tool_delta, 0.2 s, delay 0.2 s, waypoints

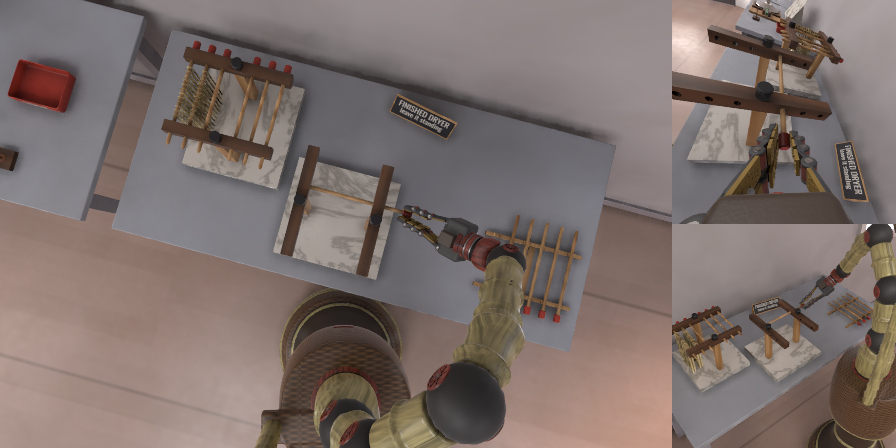R 192 1167 109, -64 63 44, 26 -35 90, 17. Base. Camera 1412, 0 100 7, 100 0 0

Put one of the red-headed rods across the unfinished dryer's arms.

R516501517500500500491 B500499500
